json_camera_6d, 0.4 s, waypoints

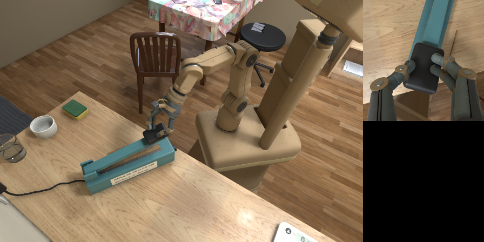R -84 29 742, -50 76 41, -70 -63 33, 21, tips 0 -19 122, 10 18 123, -10 16 123. Camera 790, 5 -63 -77
{"arm": {"position": [-0.084, 0.029, 0.742], "rotation": [-0.514, 0.121, -0.849, -0.698, -0.635, 0.332], "gripper": 0.021, "thumb": [0.000, -0.019, 0.122], "index": [0.010, 0.018, 0.123], "middle": [-0.010, 0.016, 0.123]}}

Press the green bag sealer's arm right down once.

{"arm": {"position": [-0.087, -0.016, 0.683], "rotation": [-0.516, 0.120, -0.848, -0.699, -0.632, 0.336], "gripper": 0.023, "thumb": [0.000, -0.018, 0.122], "index": [0.010, 0.018, 0.123], "middle": [-0.010, 0.020, 0.125]}}
